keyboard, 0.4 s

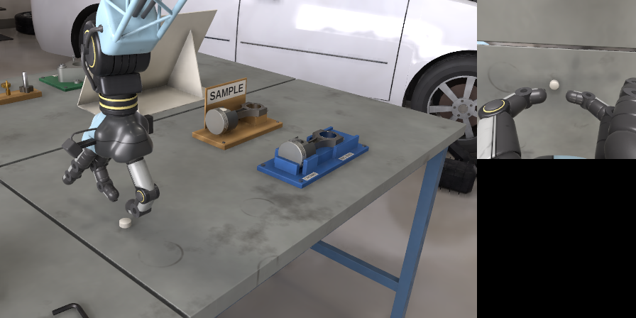R -181 446 750, -2 100 2, -74 -3 67, 32, tips 0 -29 158, 30 123 159, 0 26 160, -30 125 157. Camera 490, 2 42 91, 100 -5 0

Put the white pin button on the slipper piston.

> d1 f13 x10 thumb 0 5 0 middle 0 -5 0
